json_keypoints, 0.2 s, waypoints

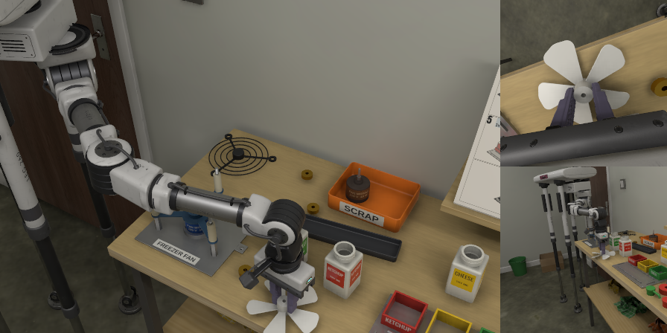R 790 -400 29, 0 -1 -100, -87 49 0, 27. Base. Camera 883 -1124 998, -15 75 -64, 99 16 -5
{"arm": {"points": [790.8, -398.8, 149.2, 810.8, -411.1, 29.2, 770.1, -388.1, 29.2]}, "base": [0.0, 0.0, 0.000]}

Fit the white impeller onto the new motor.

{"arm": {"points": [790.9, -398.9, 185.6, 799.9, -404.9, 65.6, 781.6, -394.5, 65.6]}, "base": [-0.1, -0.1, 0.000]}
